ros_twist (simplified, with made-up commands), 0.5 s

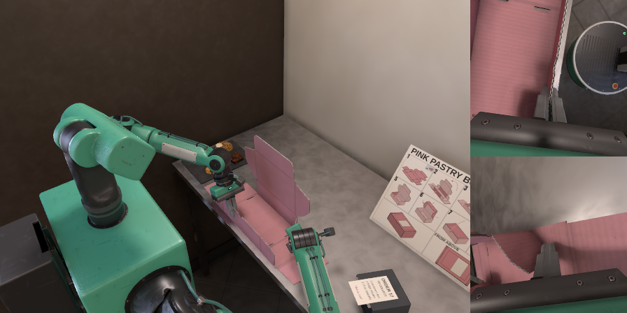R 597 26 22, 37 52 -77, -1 -83 -56, 0. L 484 245 55, -1 -34 -94, -100 1 1, 3. Base. Camera -17 -638 1083, 41 68 -61, 83 -55 -7

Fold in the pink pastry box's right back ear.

right_twist: {linear: {x: -0.026, y: 0.073, z: 0.001}, angular: {x: -0.69, y: -0.06, z: -0.03}}
right_gripper: {position: 0.000}
left_twist: {linear: {x: 0.000, y: 0.001, z: 0.000}, angular: {x: 0.00, y: 0.00, z: 0.00}}
left_gripper: {position: 0.000}
cmd_vel: {linear: {x: 0.000, y: 0.000}, angular: {z: 0.000}}
